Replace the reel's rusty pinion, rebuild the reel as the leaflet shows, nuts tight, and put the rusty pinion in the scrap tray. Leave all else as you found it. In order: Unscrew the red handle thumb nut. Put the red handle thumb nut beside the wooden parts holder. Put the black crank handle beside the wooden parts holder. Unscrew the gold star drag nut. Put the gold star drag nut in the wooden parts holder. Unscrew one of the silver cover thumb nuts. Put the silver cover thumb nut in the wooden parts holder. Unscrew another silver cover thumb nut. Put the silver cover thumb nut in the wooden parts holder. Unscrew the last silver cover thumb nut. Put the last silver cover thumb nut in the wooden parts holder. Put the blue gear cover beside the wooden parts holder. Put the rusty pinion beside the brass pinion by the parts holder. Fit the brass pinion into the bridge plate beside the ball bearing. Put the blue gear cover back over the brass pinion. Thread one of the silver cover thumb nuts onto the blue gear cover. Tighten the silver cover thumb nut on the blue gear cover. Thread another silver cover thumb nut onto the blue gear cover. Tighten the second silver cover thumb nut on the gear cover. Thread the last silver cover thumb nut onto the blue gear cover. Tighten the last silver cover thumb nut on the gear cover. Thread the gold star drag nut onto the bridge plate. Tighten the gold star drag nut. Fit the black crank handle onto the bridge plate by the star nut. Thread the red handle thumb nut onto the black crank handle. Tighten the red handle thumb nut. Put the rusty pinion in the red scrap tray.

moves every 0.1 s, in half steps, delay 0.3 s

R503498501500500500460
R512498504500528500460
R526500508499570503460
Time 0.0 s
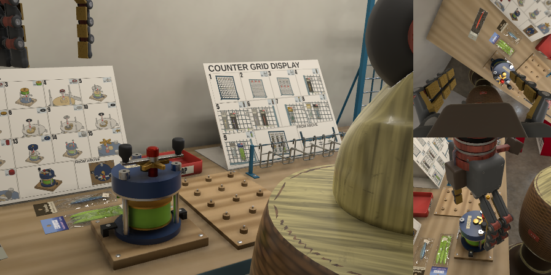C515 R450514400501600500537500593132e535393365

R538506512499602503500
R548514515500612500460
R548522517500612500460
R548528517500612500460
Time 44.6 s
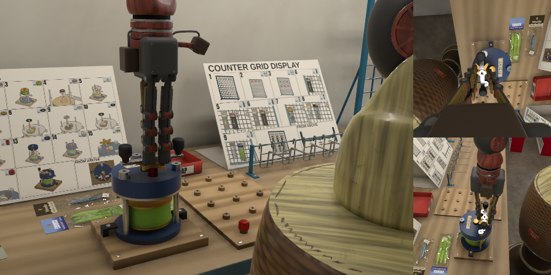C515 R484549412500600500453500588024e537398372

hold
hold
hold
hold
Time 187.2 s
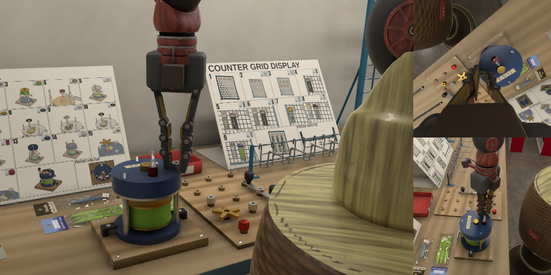C515 R493555419500600500400500498015e537400377

R504496499500472500500
hold
R500498500
hold
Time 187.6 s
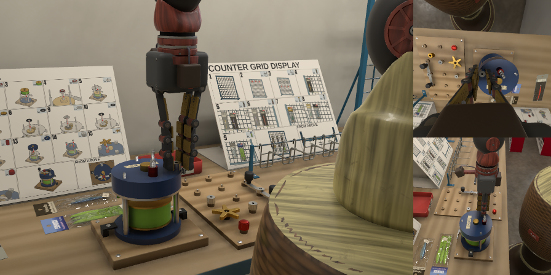C515 R493555419500600500418500442021e537400377

hold
hold
R502498499500546500500
R502498499500592500500
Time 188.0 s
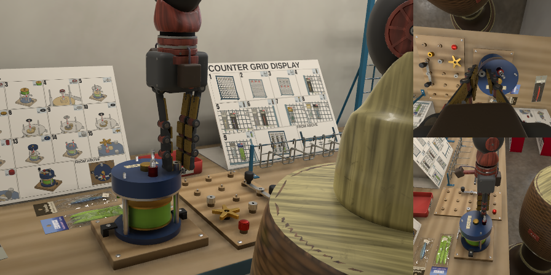C515 R493555419500600500418500442022e537400377

R502498499500618500500
R502496499500618500500
R502496499500618500500
R503496501500618500500
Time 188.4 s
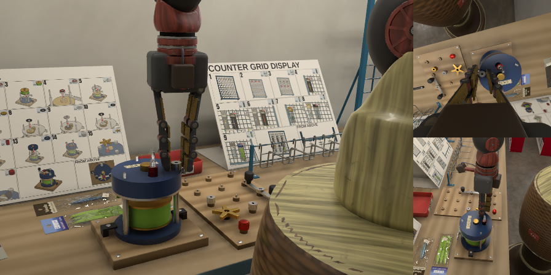C515 R493555419500600500402500479022e537400377

R503498501500620500500
R502498499501618502500
R502498499501618502500
R502496499498618501500
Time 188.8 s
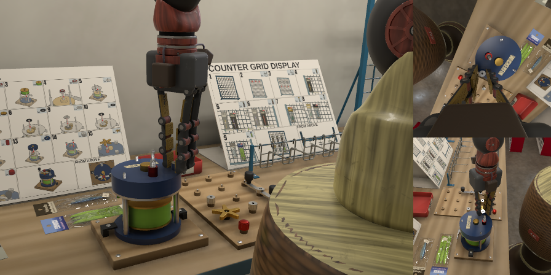C515 R493555419500600500413500550022e537400377

R502496499498618501500
R502498499500618500500
R502498499500618500500
R502498499498618501500
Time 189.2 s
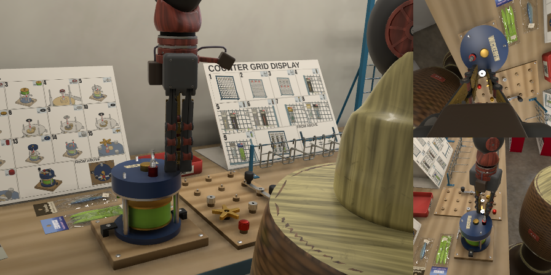C515 R493555419500600500489500599022e537400377

R502496499499618503500
R504496499500620500500
R504496499500618500500
R501498497500618500500
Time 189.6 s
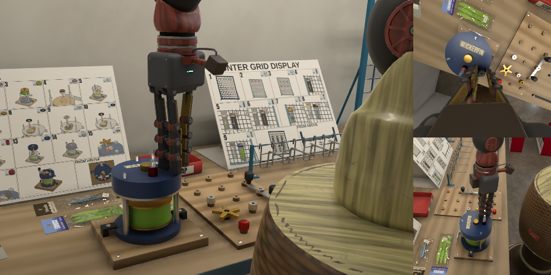C515 R493555419500600500566500575022e537400377

R501498497500618500500
R502498499500618500500
R502496499499618503500
R502498499499618503500
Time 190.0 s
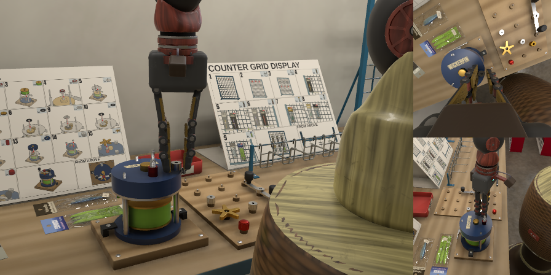C515 R493555419500600500600500501022e537400377

R502498499500618500500
R502498499500618500487
R499496498500618500500
R501496497500612500500
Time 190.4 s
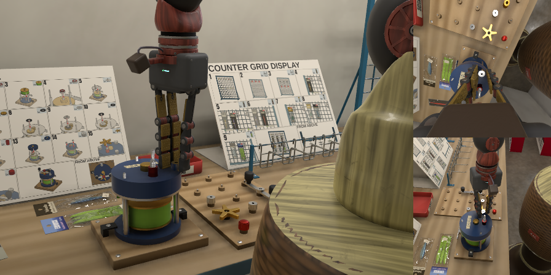C515 R493555419500600500568500427022e538400377

R502496499500572500500
R502498499501530502500
hold
hold
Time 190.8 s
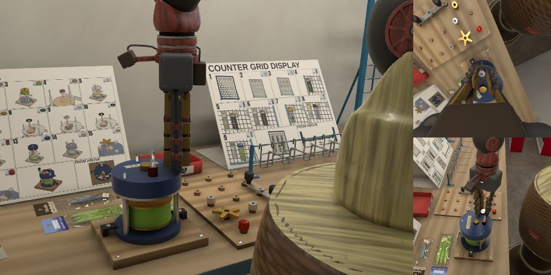C515 R493555419500600500496500400017e537400377

hold
hold
R502498499500454500500
R504498499500408500500
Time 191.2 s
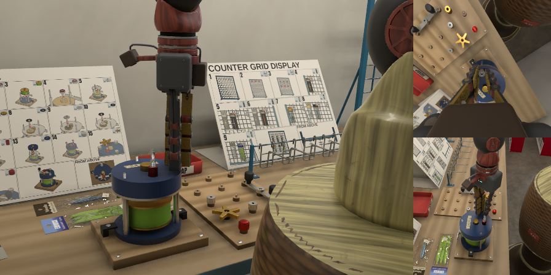C515 R493555419500600500490500400015e538400377

R504498499502384499500
R504498499502382499500
R502498499502380499500
R502498499499382498500
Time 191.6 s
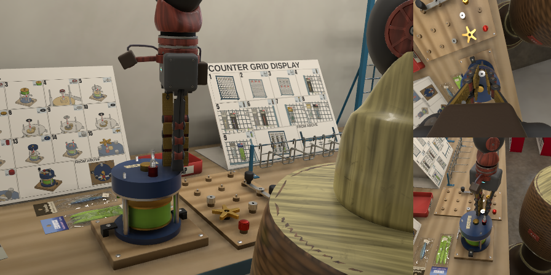C515 R493555419499600500530500405015e538400377

R502498499501382497500
R502498499502382499500
R502498499500382500500
R502496499500382500500
